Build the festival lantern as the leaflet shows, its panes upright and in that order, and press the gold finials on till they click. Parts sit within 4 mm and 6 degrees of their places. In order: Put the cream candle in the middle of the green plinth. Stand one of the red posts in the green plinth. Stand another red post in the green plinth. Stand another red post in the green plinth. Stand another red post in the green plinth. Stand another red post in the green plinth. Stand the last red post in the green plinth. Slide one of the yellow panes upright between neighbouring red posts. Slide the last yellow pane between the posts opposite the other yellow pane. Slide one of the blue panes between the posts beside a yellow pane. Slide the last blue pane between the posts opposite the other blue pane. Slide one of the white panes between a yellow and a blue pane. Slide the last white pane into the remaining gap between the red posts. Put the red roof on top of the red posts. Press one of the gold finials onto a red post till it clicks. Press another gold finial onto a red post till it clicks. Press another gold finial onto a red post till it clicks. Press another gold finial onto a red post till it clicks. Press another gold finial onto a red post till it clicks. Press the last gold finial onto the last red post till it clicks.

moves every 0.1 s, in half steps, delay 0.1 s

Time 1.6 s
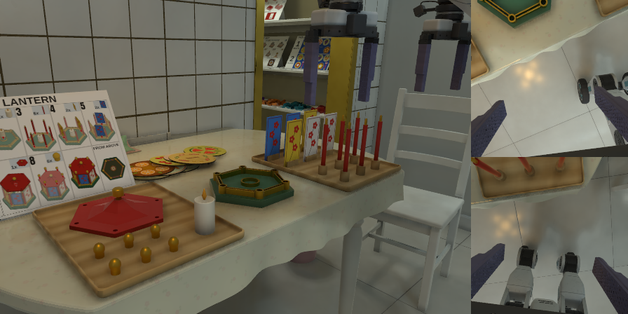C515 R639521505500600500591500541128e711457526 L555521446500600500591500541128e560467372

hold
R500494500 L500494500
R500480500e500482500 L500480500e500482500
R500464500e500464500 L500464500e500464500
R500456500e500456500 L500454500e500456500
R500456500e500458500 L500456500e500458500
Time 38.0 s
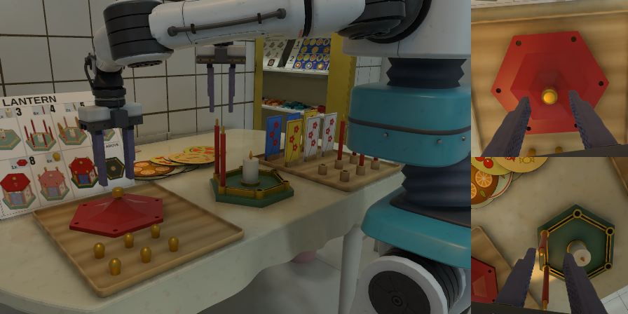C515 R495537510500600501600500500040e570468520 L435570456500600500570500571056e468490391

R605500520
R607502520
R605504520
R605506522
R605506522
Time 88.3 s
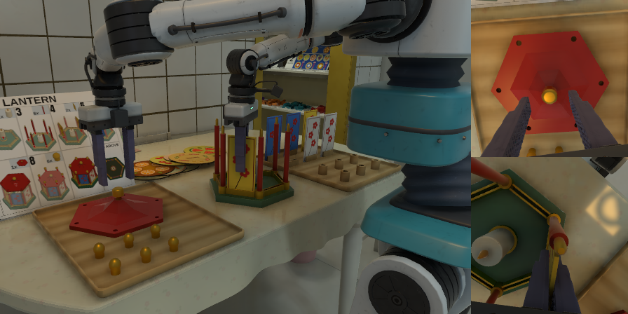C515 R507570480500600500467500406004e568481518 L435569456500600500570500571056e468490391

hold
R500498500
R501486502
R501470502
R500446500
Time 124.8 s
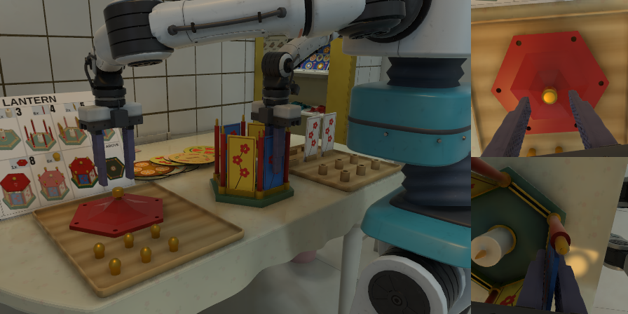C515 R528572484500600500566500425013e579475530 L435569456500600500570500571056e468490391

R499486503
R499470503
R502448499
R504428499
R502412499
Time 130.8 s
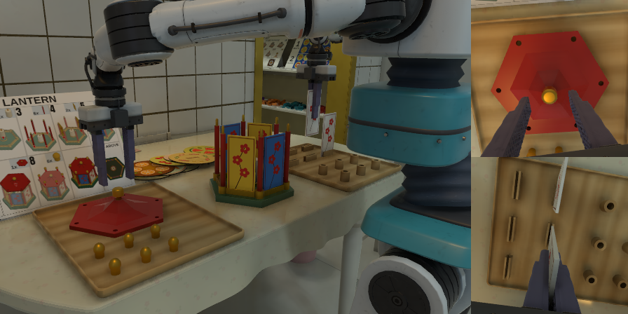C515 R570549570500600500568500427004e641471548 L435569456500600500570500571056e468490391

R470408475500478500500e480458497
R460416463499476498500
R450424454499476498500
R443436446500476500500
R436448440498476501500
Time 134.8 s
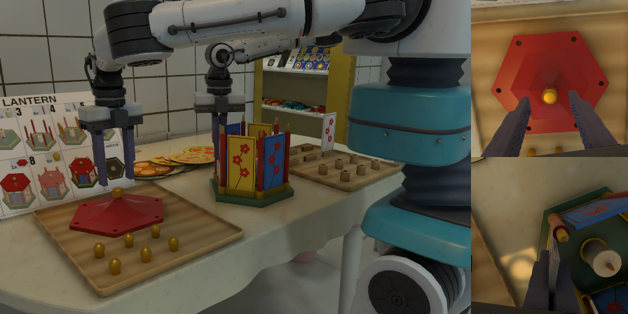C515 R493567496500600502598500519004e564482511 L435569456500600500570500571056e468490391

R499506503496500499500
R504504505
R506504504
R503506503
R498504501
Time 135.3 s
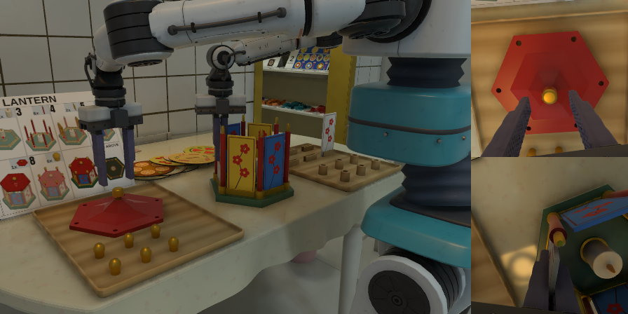C515 R493568496499600500598501519004e564483513 L435569456500600500570500571056e468490391

hold
hold
hold
R501508502
R501516502
R500516500
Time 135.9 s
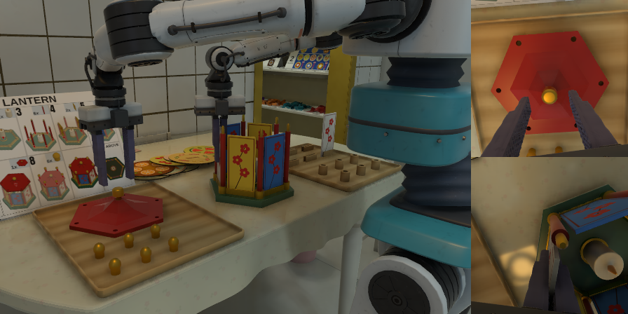C515 R493569496500600500598500519004e564484512 L435569456500600500570500571056e468490391

R500510500
R500506500
R500502500500500500510
R500502500500500500509
hold
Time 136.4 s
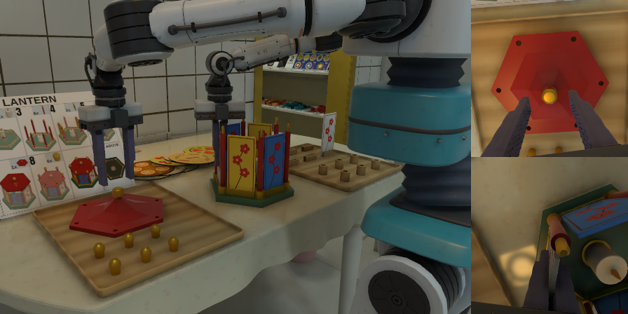C515 R493572496500600500598500519004e564485511 L435569456500600500570500571056e468490391

hold
R500498500
R502486499
R504470501
R500446500
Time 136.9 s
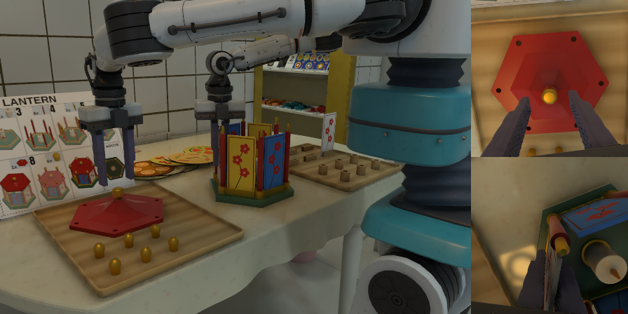C515 R493571496500600500598500519013e564485512 L435569456500600500570500571056e468490391

R496426499e499454504
R496412499e501446502
R500408500
R502420499
R502438499
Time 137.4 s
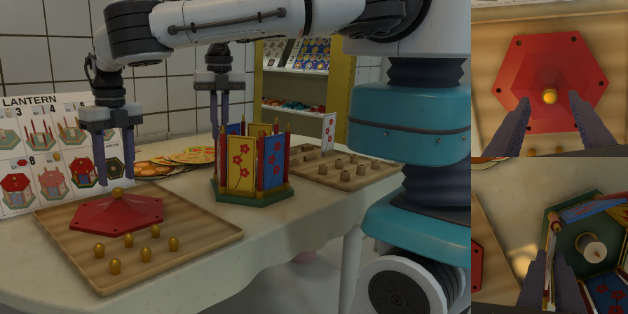C515 R493551496500600500598500519013e565472514 L435569456500600500570500571056e468490391

R500454500
R501462504500502500518
R513470512500508500500
R528478526500514500500
R549486544500518500500
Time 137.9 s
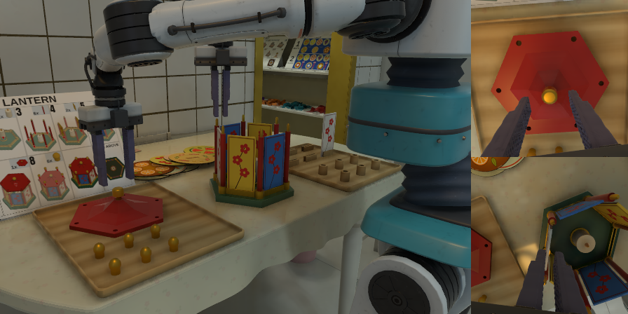C515 R494537497500600500599500517013e567466515 L435569456500600500570500571056e468490391

R566494562500520500500
R575500569499522498500
R575504569499522498500
R575506569499522498500
R576506571499522498500e578490547
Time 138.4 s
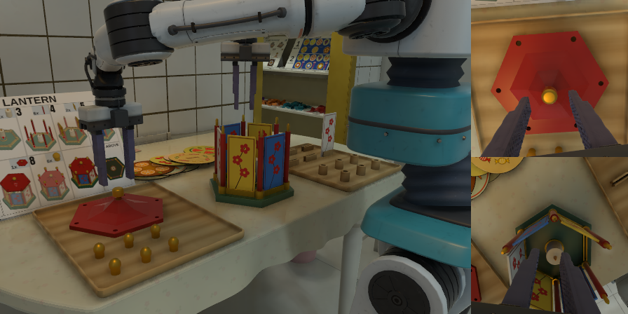C515 R511536513499600501600501497031e584462532 L435569456500600500570500571056e468490391

R576508571499522498500
R575510569499522498500
R575510569499522498500
R575510569499522498500
R575510569499522498500
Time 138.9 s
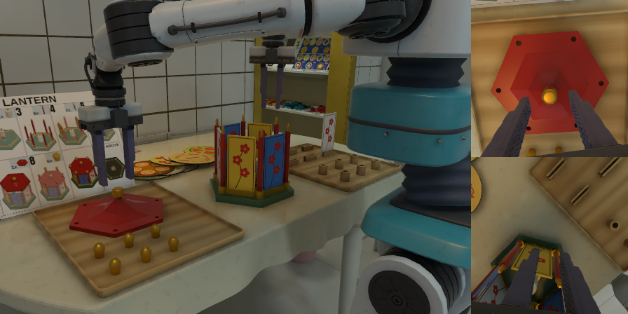C515 R532538533500600500597500476031e606462544 L435569456500600500570500571056e468490391

R575510569502522499500
R575512569502522499500
R575512569499522498500e568502506
R575512569499522498500
R575510569500522500500
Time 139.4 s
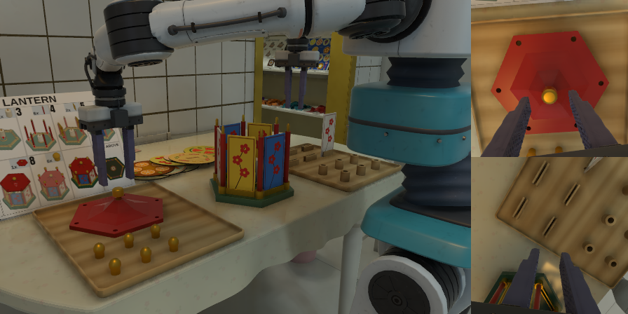C515 R553541552500600500590500456031e627464548 L435569456500600500570500571056e468490391

R575512569500522500500
R575512569501522497500
R575512569501522497500
R575512569500520500500
R572510566500522500500
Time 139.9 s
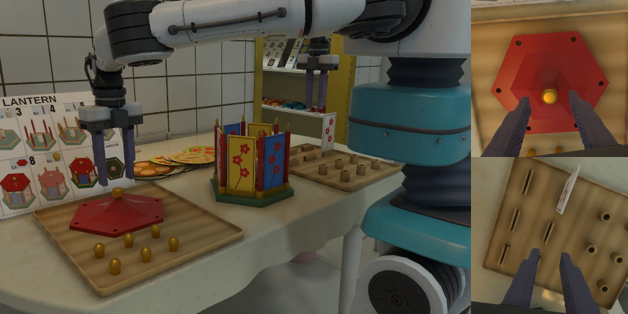C515 R573544572500600500579500438031e644468547 L435569456500600500570500571056e468490391

R566510562502522499500
R551508550502518499500e520502495
R535506534500514500500e511496496
R519502517500510500500e506498498
hold
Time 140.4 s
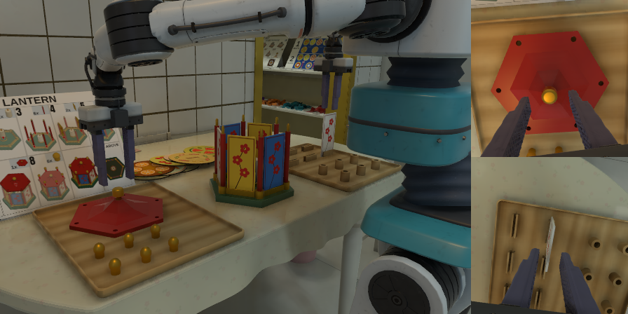C515 R589547586500600499566500425031e651470546 L435569456500600500570500571056e468490391

hold
hold
hold
hold
R498498501
hold
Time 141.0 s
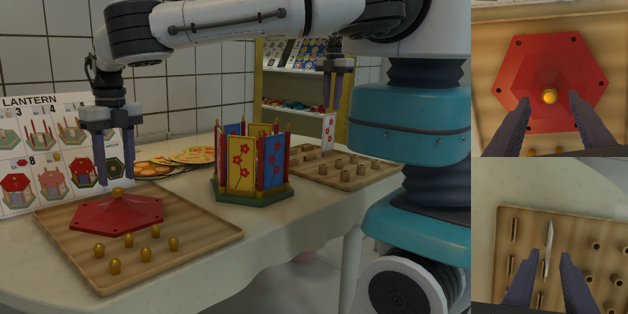C515 R590547587500600500565500424031e652470546 L435569456500600500570500571056e468490391

R498500501
hold
hold
R499522498
R499548496
R499572498
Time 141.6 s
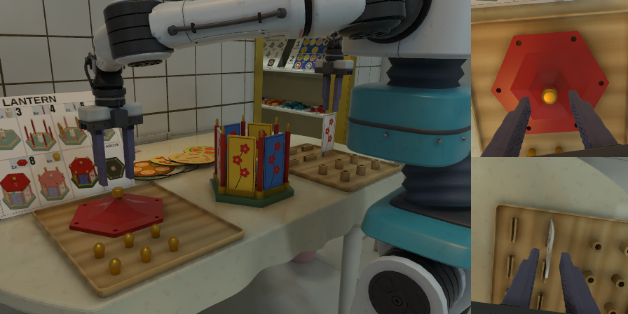C515 R589550587500600500565500424031e651470546 L435569456500600500570500571056e468490391

R500586500
R500586500500498500500
R499576498
R500556500
R500536500
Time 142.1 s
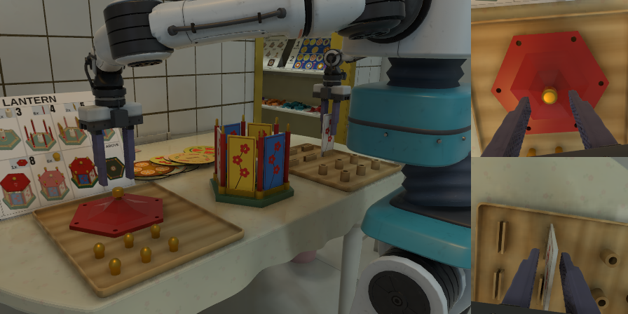C515 R589572587500600499565499424031e647477547 L435569456500600500570500571056e468490391

R500518500
hold
hold
R500498500500500500470
hold
hold
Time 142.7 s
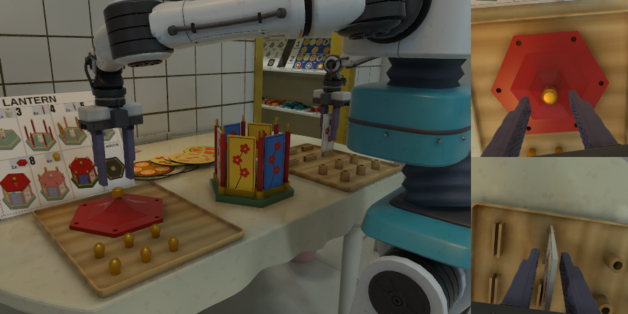C515 R589575586500600499566499424031e647479547 L435569456500600500570500571056e468490391

hold
hold
hold
R500496500
R500472500
R500444500
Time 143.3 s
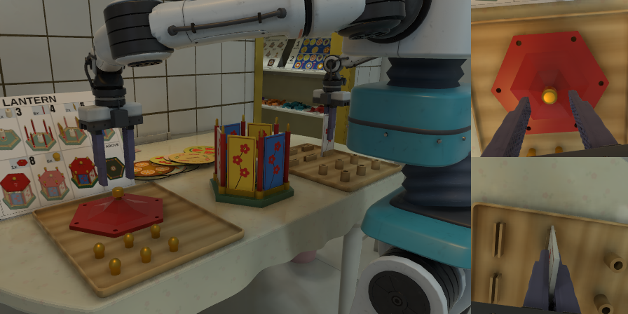C515 R589575587500600499566499424004e647479547 L435569456500600500570500571056e468490391

R500418500e517466494
R500400500
R496394495499494498500
R492396488499484498500
R486400477500478500500
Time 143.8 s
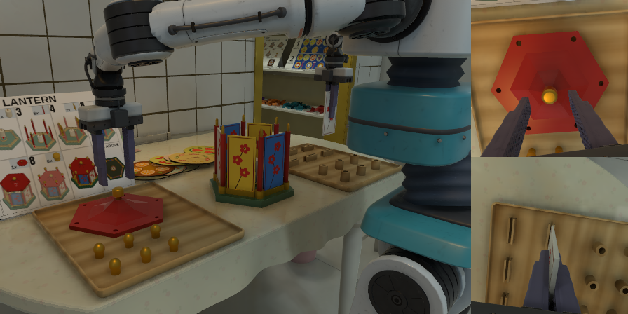C515 R589552586500600500567500426004e651471546 L435569456500600500570500571056e468489391

R478406467500476500500
R469414454499474498500
R460424442497474499500e483468500
R453438432497474499500e478468499
R448448425500474500500e473472501
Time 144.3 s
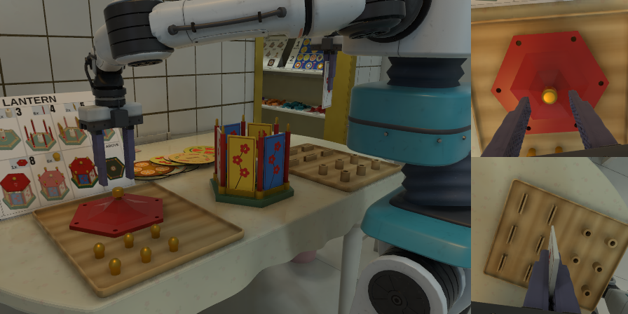C515 R582527576500600500582500443004e651464545 L435569456500600499570500571056e468489391

R446460419500474500500e469476502
R445468415498474501500
R443476416498474501500
R440482415498474501500
R442490412498474501500
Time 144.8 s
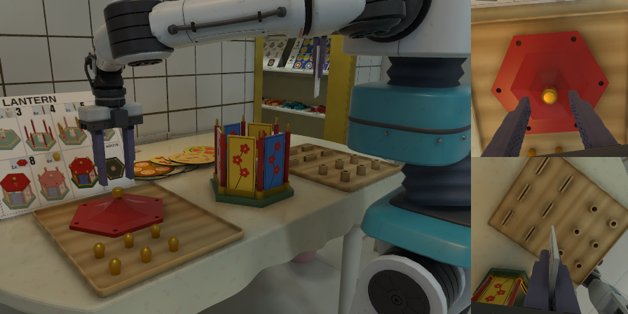C515 R567516553500600501594500465004e641457546 L435569456500600500570500571056e468489391

R442494412498474501500e442478497
R442496412498474501500e436476493
R442498412498474501500e433482492
R442502412498474501500e428486489
R442502412500474500500e427486485
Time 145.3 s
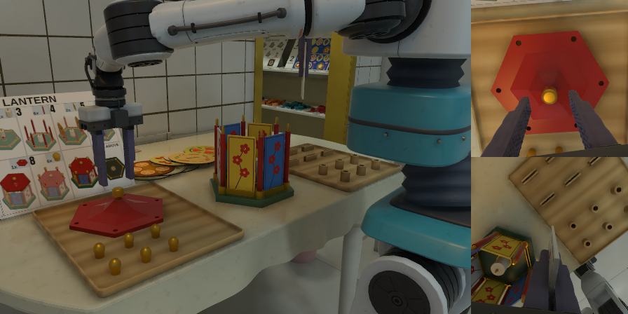C515 R551515529501600500600499490004e624451544 L435569456500600499570500571056e468490391

R443502416501474502500e428488481
R447502421499474503500e431492478
R457502439498478501500
R470500457498482501500
R486500477498490501500
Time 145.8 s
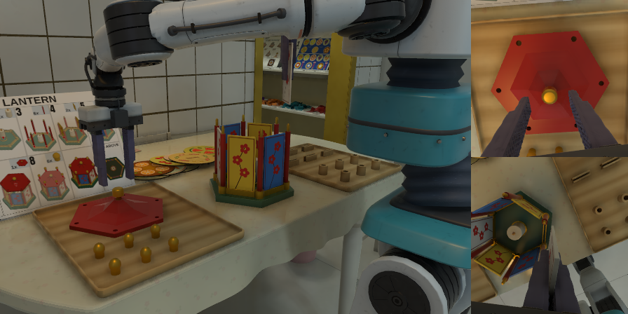C515 R537515507501600500599499514004e605448539 L435569456500600499570500571056e468490391

hold
hold
hold
hold
hold
hold
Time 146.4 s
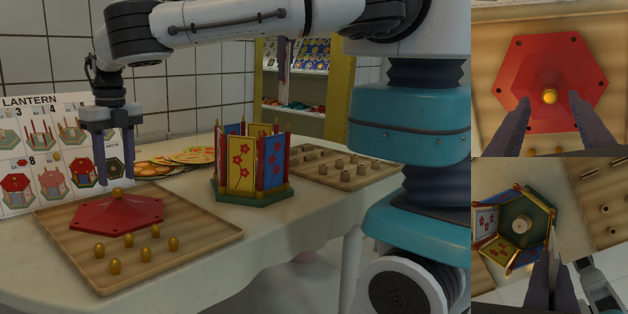C515 R535515504500600500598500518004e602449538 L435569456500600500570500571056e468490391

R501498502
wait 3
R500530500500498500500
R502562499
R502588499
R499602498e489542510
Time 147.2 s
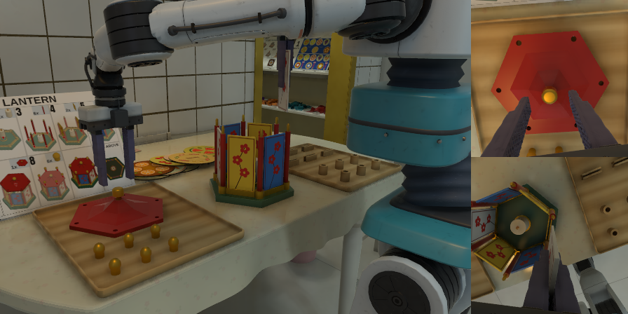C515 R535522504501600500598499519004e602452539 L435569456500600500570500571056e468490391

R499608498e488544508
R499608498e488550508
R502606499e487552507
R502600499e486548503
R500580500e490538501
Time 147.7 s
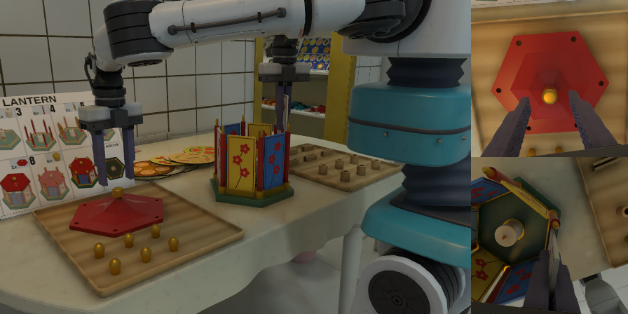C515 R535551504501600499598499519004e598465541 L435569456500600500570500571056e468489391

R500556500
R500536500498500501500
R502524499496500499500
R501514504
R501506508
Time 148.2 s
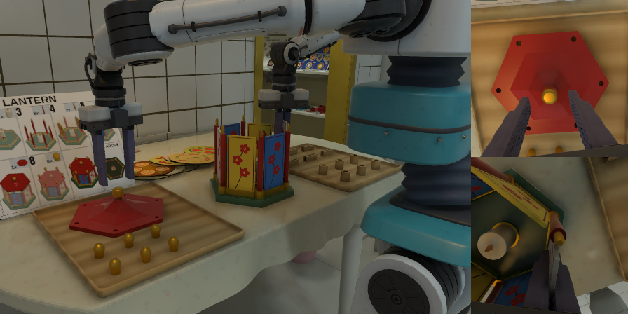C515 R536566504501600498598499519004e596473541 L435569456500600500570500571056e468489391

R499504504503500501500
R499506498505500502500
R496506495
R494504496
R497506497
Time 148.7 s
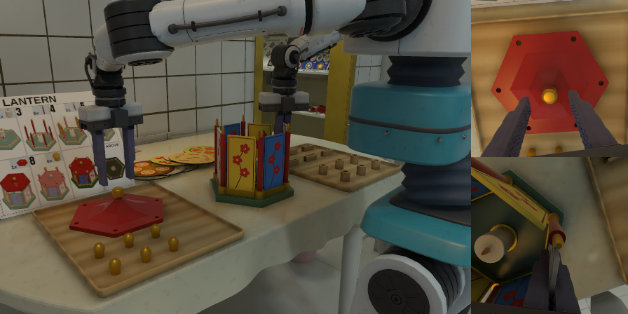C515 R535568504500600500598500519004e595474541 L435569456500600500570500571056e468489391

R502506499
hold
R502500499
hold
R500500500
R500502500
R500508500
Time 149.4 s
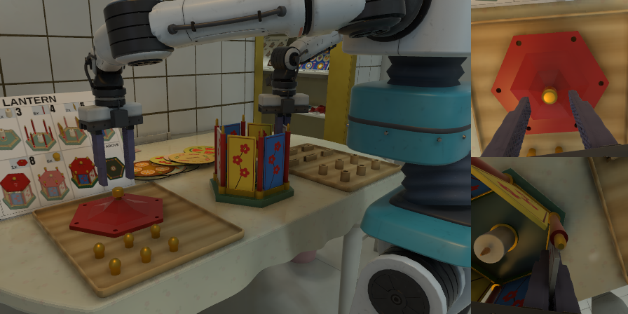C515 R535569504500600500598500519004e595474541 L435569456500600500570500571056e468489391

R500514500
R500514500
R500510500
R500506500
R500504500499500498510
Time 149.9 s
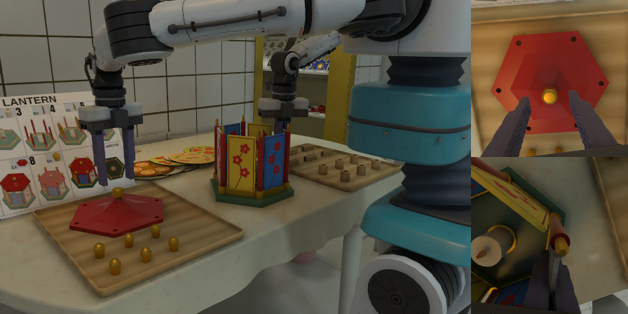C515 R535572504500600500598500519004e595476541 L435569456500600500570500571056e468489391

R500504500499500498509
hold
hold
R500498500
R498484501
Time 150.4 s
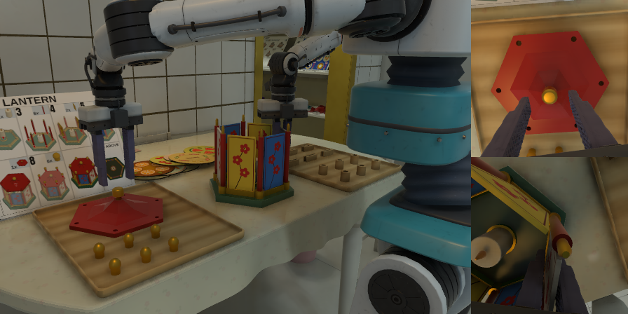C515 R535572504501600500598499519014e594476540 L435569456500600500570500571056e468489391

R498468501
R500448500
R504428501
R503412501
R500406500e514444497
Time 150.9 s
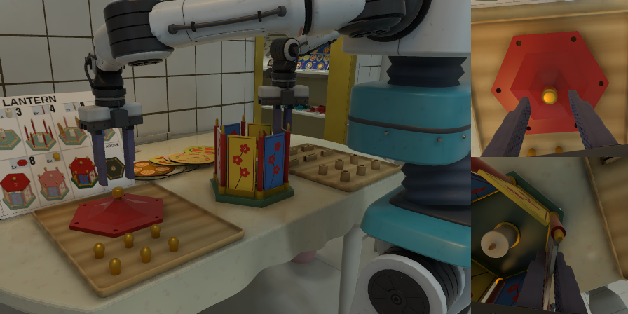C515 R535561504500600500598500519013e596470541 L435569456500600500570500571056e468489391

R499414498e511452496
R499428498500500500518e509462495
R500446500e508474497
R501464502
R501482502
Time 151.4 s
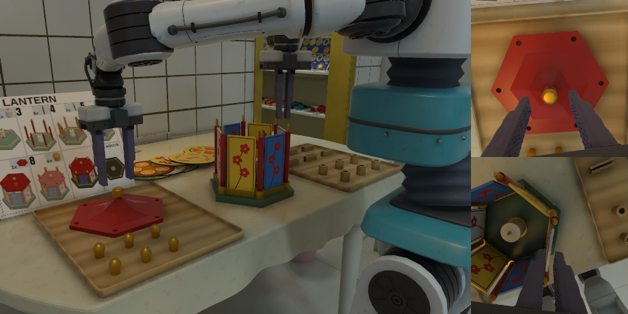C515 R535539504500600500598500519016e600459541 L435569456500600500570500571056e468489391

hold
hold
hold
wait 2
L500520500
L500538500
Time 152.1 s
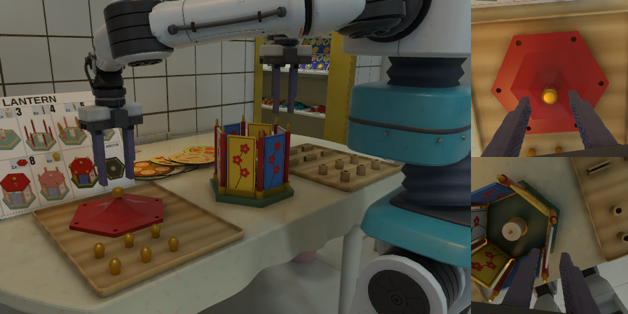C515 R536537504500600500598500519031e600458541 L435569456500600500570500571056e468489391

L500540500
L500530500
L499518498
L500506500
hold
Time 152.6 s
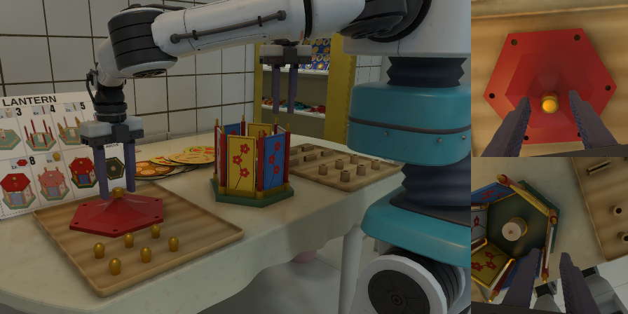C515 R536537504500600500598500519031e600458541 L435578456500600499570500571056e469493392

L500500500500500500460
L500500500500500500460
L500500500500500500460
L500500500500500500460
L500500500500500500472
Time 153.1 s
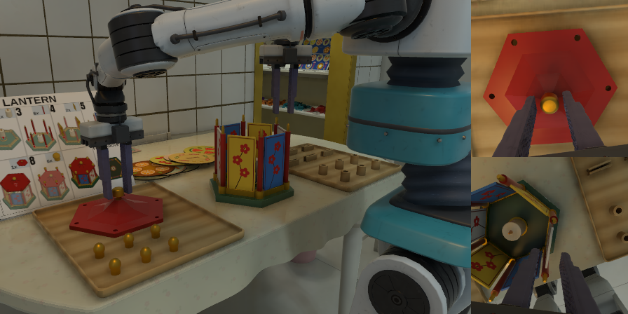C515 R535537504500600500598500519031e600458541 L435578456500600499570500571028e469493392

hold
R503498503500500500540 L500496500
R520494514500500500540 L500472500
R544486529500500500540 L501442502
R568480544500502500540 L503416503
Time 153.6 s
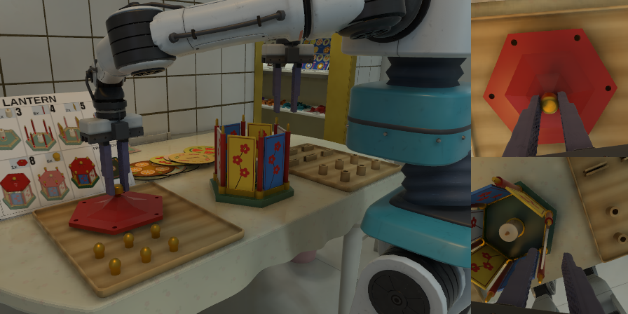C515 R538536506500600500598500519048e602458541 L435574456500600499570500571025e469493391

R581476554500500500540 L508400504
R586474557500500500523 L516396509e496456489
R588474556e604498508 L526400514e492456496
R588474556e602502500 L536406519e496462506
R586474557e600510495 L547412526e500466511
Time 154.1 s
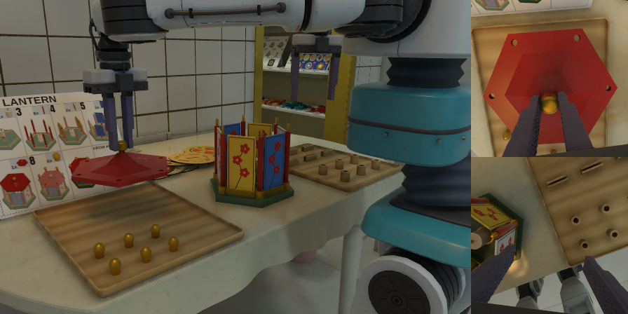C515 R561529521499600500598501519100e629458547 L439548459500600500570501571025e468482389

R584474557e593514488 L559424534e503470516
R580478552 L568434537
R563482541 L576444541
R542486530501500497500 L579456544
R520492516 L584468547
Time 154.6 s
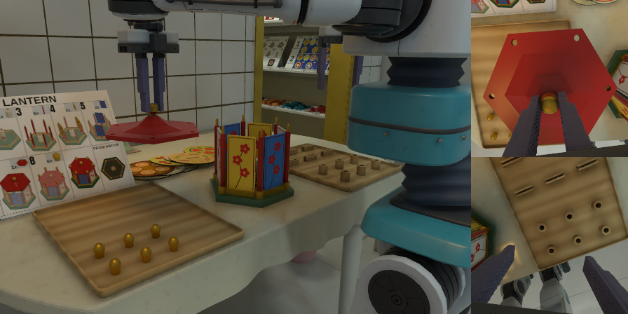C515 R581523535499600499598501519100e655462544 L457529469499600499570501571025e468474395

L587474548
L589482549e512484547
L591488549
L589494549
L590498551
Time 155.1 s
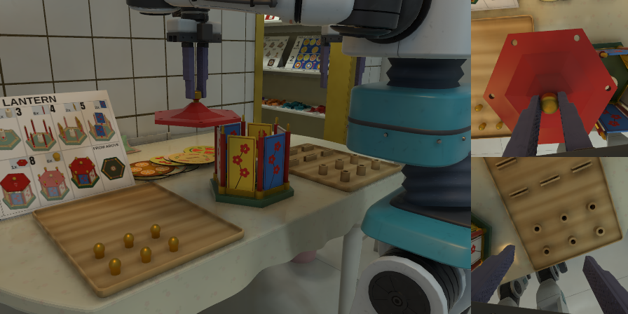C515 R582523536500600500598500519100e657463543 L481524482500600499570501571025e471471408

L591502549
L591502549
L587504548e534492560
L579504544
L563502535
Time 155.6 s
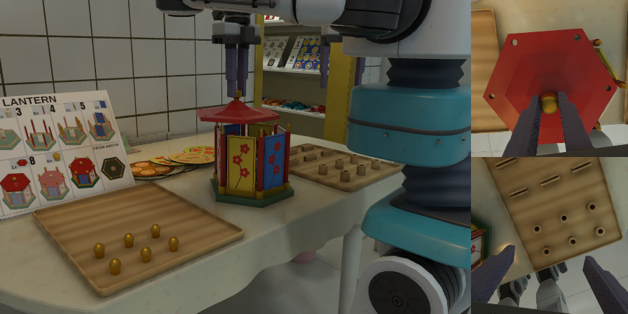C515 R582523536500600500598500519100e656463543 L506525496500600499570501571025e479470426

L544500523
L521500512
hold
hold
hold
